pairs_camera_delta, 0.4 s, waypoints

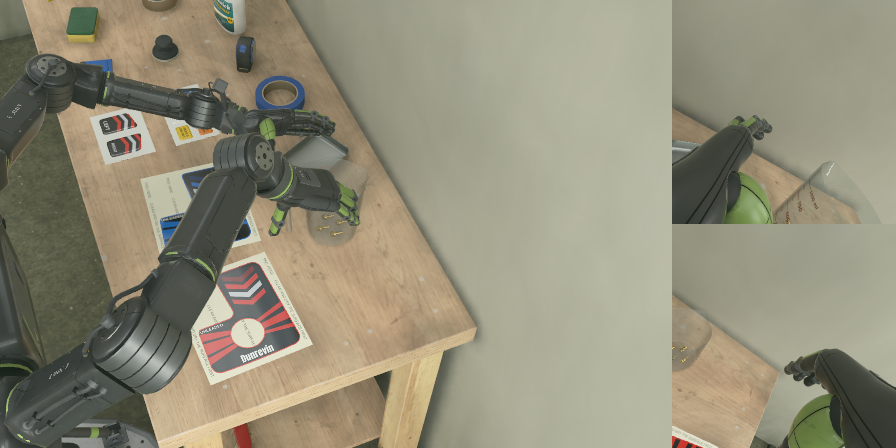R -40 -9 1337, -4 61 79, 92 -28 26, 96, tips 15 -12 123, 21 106 124, 4 106 125, -13 107 122, -28 104 102. L -64 -146 1706, 63 73 -26, -75 51 -42, 96, tips 15 36 107, 21 -130 107, 4 -130 108, -13 -130 105, -30 -123 85. Camera 1399, 4 -60 -80

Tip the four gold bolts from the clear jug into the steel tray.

R: position x=+0 y=+0 z=+0 rotation rx=+0.1 ry=+0.0 rz=+0.0 | L: position x=+45 y=+82 z=-13 rotation rx=+0.3 ry=-0.2 rz=+0.3 thumb thumb_x=+0 thumb_y=-8 thumb_z=+7 index index_x=+0 index_y=+11 index_z=+9 middle middle_x=+0 middle_y=+9 middle_z=+8 ring ring_x=+0 ring_y=+9 ring_z=+8 little little_x=+2 little_y=+6 little_z=+7
